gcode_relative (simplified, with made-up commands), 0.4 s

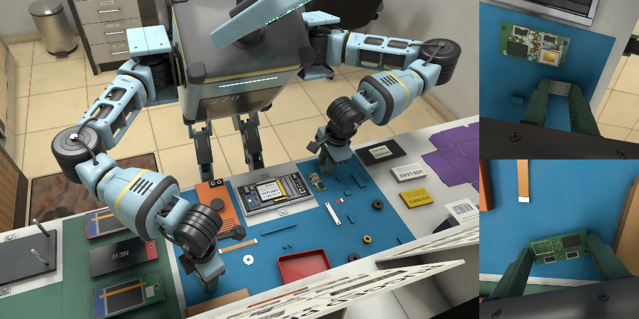R 593 -237 18, -1 0 -100, 94 33 -1, 69. L 383 180 12, -1 -1 -100, -100 -4 1, 24. Base. Camera 882 -269 770, -60 22 -77, 30 95 4

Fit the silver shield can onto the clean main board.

T1 G91 G1 X-23.2 Y39.8 Z35.3 A0.2 B0.1 C-2.4 S59.3
T2 G91 G1 X0.0 Y0.0 Z0.0 A0.0 B0.0 C0.0 S0.0
